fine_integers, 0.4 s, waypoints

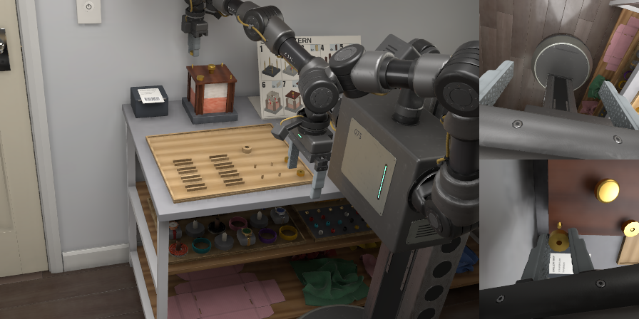R 347 -855 222, 0 0 -100, -24 97 0, 24. L 369 112 308, 0 0 -100, 0 -100 0, 110. Base. Camera 896 1040 982, -32 -79 -52, -94 33 8
34725,-85468,22192,-3770,31185,36,2401,36902,11211,30765,31407,13,12,11000,0,0,0

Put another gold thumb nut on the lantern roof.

34991,-85435,19805,-3771,31199,44,1326,36990,11199,30725,31406,14,-4,11000,20,0,-2
